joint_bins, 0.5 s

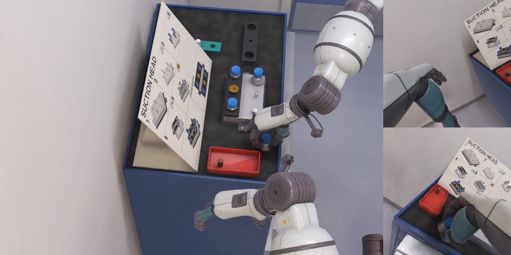R joints 3 120 49 139 75 -68 80, 589 -210 992, 3 0 -100, 100 -4 3, 24, tips 21 34 153, 34 80 155, 9 78 155. L joints 145 47 -74 116 80 -97 67, 682 124 1140, 0 0 -100, -100 0 0, 119, tips 22 14 152, 30 -130 154, 6 -130 154. Torso joints 269. Base. Camera 709 729 2489, 6 -54 -84, -100 -8 -2

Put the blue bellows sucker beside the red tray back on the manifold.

137 125 130 123 141 125 116 14 128 137 126 127 124 126 128 125 126 128 128 128 128 128 128 128 255 128 128 128 128 128 128 128 128 128 128 128 128 128
